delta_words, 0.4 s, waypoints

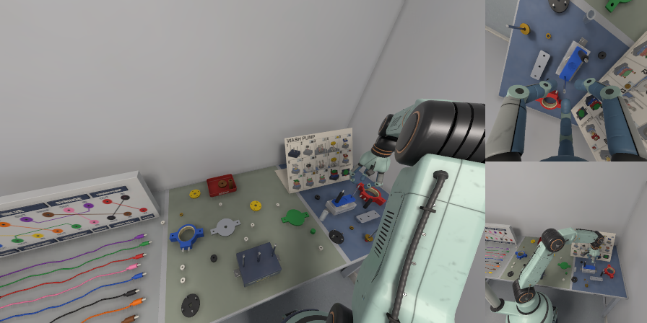R 500 500 469, 2 100 0, -31 1 95, 33, tips 0 -24 147, 21 12 147, -21 12 147. Base. Camera 700, 0 64 77, 100 0 0

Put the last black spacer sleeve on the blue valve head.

R right 94 down 60 away 7 tipleft 1 open 1t500500500i500500500m500500500 B500500500
